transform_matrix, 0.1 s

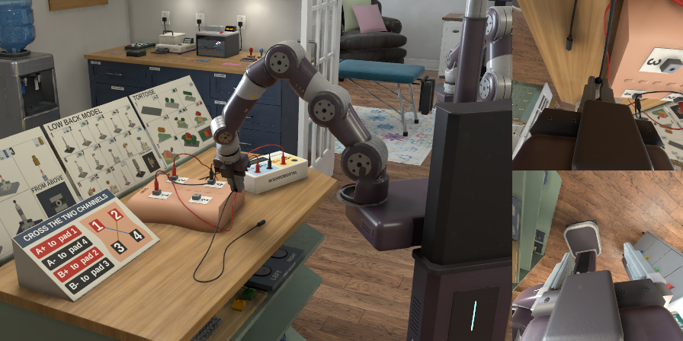R 345 -227 1054, 0 0 -100, 0 -100 0, 94. L 373 454 918, 34 -24 -91, 60 80 2, 12. Base. Camera -1280 808 1600, 91 -23 -35, -24 -97 0
right matrix: 1.000 0.000 -0.002 0.345 0.000 -1.000 -0.001 -0.227 -0.002 0.001 -1.000 1.054; gripper: 0.094
left matrix: -0.721 0.602 0.343 0.373 0.552 0.798 -0.241 0.454 -0.419 0.015 -0.908 0.918; gripper: 0.012
base: 0.000 0.000 0.000

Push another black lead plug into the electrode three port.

right matrix: 1.000 0.000 -0.001 0.345 0.000 -1.000 0.000 -0.227 -0.001 0.000 -1.000 1.053
left matrix: -0.685 0.707 0.177 0.381 0.689 0.707 -0.158 0.471 -0.237 0.013 -0.971 0.935; gripper: 0.000
